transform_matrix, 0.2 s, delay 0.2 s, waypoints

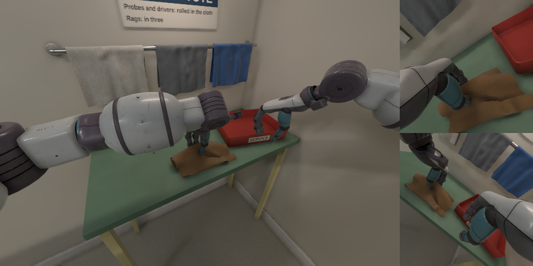R 640 -402 134, 8 3 -100, 93 36 8, 36, tips 21 30 153, 30 86 154, 6 86 155. L 721 -157 52, 0 0 -100, -97 -23 0, 21, tips 22 -38 153, 30 -79 155, 6 -80 154. Base. Head -17 33. Camera 267 -26 437, 80 -25 -54, -29 -96 0
right matrix: -0.361 0.930 0.077 0.640 0.933 0.359 0.030 -0.402 0.000 0.082 -0.997 0.134; gripper: 0.036; thumb: 0.021 0.030 0.153; index: 0.030 0.086 0.154; middle: 0.006 0.086 0.155
left matrix: 0.229 -0.973 0.005 0.721 -0.973 -0.229 -0.002 -0.157 0.003 -0.004 -1.000 0.052; gripper: 0.021; thumb: 0.022 -0.038 0.153; index: 0.030 -0.079 0.155; middle: 0.006 -0.080 0.154
base: 0.000 0.000 0.000
head: -0.297 0.576

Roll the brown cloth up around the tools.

right matrix: -0.356 0.931 0.078 0.639 0.934 0.354 0.036 -0.402 0.006 0.085 -0.996 0.134; thumb: 0.021 0.030 0.154; middle: 0.006 0.086 0.154
left matrix: 0.230 -0.973 0.005 0.726 -0.973 -0.230 -0.002 -0.156 0.003 -0.005 -1.000 0.070; gripper: 0.006; thumb: 0.023 -0.049 0.150; index: 0.030 -0.072 0.153; middle: 0.006 -0.075 0.153
head: -0.299 0.568
